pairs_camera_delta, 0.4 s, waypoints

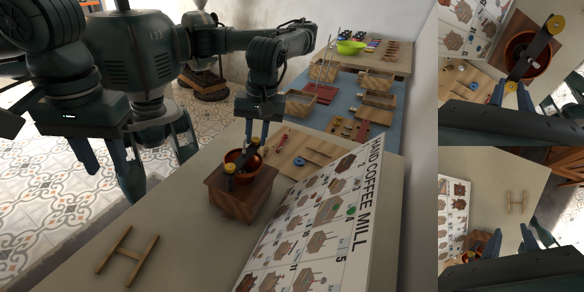R -178 33 351, 1 79 62, -100 -5 8, 40. L 95 -17 565, 2 78 63, -96 -16 22, 25. Base. Camera 512, -2 -79 -62

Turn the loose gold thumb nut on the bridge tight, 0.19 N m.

R: position x=+0 y=+0 z=+0 | L: position x=+1 y=+0 z=+0 rotation rx=+0.0 ry=-1.0 rz=-0.8 grip=+14
